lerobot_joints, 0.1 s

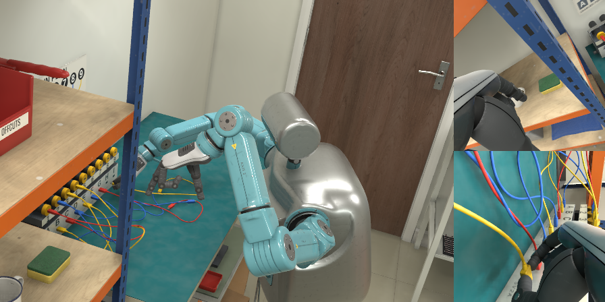R joints 90 71 -86 100 81 -29 -54, 632 -352 822, 61 -25 -76, 34 94 -4, 5, tips 18 33 107, 18 59 108, 6 45 62. L joints 139 52 -63 95 90 -115 43, 475 299 1210, 0 0 -100, -100 0 0, 72, tips 15 12 123, 16 -105 124, 6 -44 74. Torso joints 168. Base. Camera 565 1471 1938, -14 -88 -46, -99 9 14
{"right_j1.pos": 89.9, "right_j2.pos": 70.7, "right_j3.pos": -86.1, "right_j4.pos": 99.7, "right_j5.pos": 81.2, "right_j6.pos": -29.2, "right_j7.pos": -54.4, "right_grip.pos": 5, "right_thumb_x.pos": 18.3, "right_thumb_y.pos": 32.8, "right_thumb_z.pos": 106.6, "right_index_x.pos": 18.1, "right_index_y.pos": 59.2, "right_index_z.pos": 108.4, "right_middle_x.pos": 6.4, "right_middle_y.pos": 45.4, "right_middle_z.pos": 61.7, "left_j1.pos": 138.8, "left_j2.pos": 52.5, "left_j3.pos": -62.6, "left_j4.pos": 95.4, "left_j5.pos": 90.2, "left_j6.pos": -114.7, "left_j7.pos": 42.5, "left_grip.pos": 75, "left_thumb_x.pos": 15.2, "left_thumb_y.pos": 12.3, "left_thumb_z.pos": 123.0, "left_index_x.pos": 15.5, "left_index_y.pos": -105.4, "left_index_z.pos": 123.8, "left_middle_x.pos": 6.1, "left_middle_y.pos": -43.8, "left_middle_z.pos": 74.3, "t1.pos": 167.9, "forward.pos": 0.0, "left.pos": 0.0, "turn_left.pos": 0.0}

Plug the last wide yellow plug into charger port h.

{"right_j1.pos": 91.9, "right_j2.pos": 69.0, "right_j3.pos": -88.8, "right_j4.pos": 96.3, "right_j5.pos": 84.5, "right_j6.pos": -28.0, "right_j7.pos": -57.6, "right_grip.pos": 0, "right_thumb_x.pos": 18.5, "right_thumb_y.pos": 42.4, "right_thumb_z.pos": 101.7, "right_index_x.pos": 20.1, "right_index_y.pos": 48.7, "right_index_z.pos": 102.4, "right_middle_x.pos": 6.3, "right_middle_y.pos": 45.5, "right_middle_z.pos": 61.6, "left_j1.pos": 138.8, "left_j2.pos": 52.5, "left_j3.pos": -62.6, "left_j4.pos": 95.4, "left_j5.pos": 90.2, "left_j6.pos": -114.7, "left_j7.pos": 42.5, "left_grip.pos": 75, "left_thumb_x.pos": 15.2, "left_thumb_y.pos": 12.0, "left_thumb_z.pos": 123.1, "left_index_x.pos": 15.9, "left_index_y.pos": -105.7, "left_index_z.pos": 124.2, "left_middle_x.pos": 6.1, "left_middle_y.pos": -43.8, "left_middle_z.pos": 74.2, "t1.pos": 167.9, "forward.pos": 0.1, "left.pos": 0.2, "turn_left.pos": 0.0}
